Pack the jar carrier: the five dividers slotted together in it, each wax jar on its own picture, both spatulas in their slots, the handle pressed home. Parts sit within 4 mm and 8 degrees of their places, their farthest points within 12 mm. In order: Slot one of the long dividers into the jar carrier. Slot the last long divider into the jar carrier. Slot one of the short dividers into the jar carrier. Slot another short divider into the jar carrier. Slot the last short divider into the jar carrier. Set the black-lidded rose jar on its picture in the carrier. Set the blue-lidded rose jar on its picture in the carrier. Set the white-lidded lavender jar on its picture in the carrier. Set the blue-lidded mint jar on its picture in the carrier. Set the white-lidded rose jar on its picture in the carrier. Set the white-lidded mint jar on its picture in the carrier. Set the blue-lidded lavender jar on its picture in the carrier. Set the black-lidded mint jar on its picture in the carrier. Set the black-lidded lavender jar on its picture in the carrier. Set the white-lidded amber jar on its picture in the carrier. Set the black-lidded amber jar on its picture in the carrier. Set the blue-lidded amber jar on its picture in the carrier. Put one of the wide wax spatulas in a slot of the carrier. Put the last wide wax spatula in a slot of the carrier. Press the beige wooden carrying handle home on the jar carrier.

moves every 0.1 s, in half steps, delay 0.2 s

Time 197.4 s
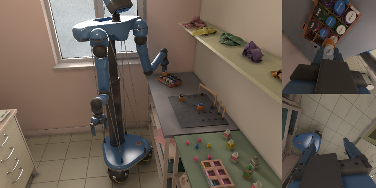C531 R418744537500600493429495429094e418714615 L560739789507600506444509418035e512710725

L487510513496500505500
L495506503497500503500
hold
hold
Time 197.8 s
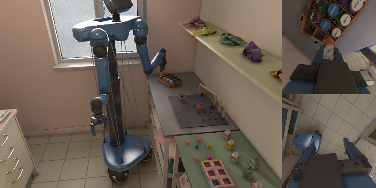C531 R418744537500600493429495429094e418714615 L556741794503600503442504419035e512709729

L500498500
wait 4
L500498500
L499498502
hold
hold
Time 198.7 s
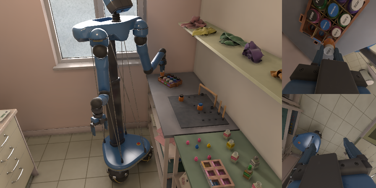C531 R418744537500600493429495429094e418714615 L556741794503600503442504419035e512709729

L500498500
hold
L500500500
L500510500497500503500
L500522500493502505500
L502528501
L502528501
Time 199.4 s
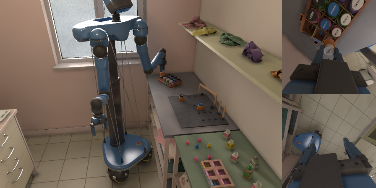C531 R418744536500600493429495429094e418714615 L556742794502600502442503419035e512709730

L500528500
L498526499
L498528499
L498532499
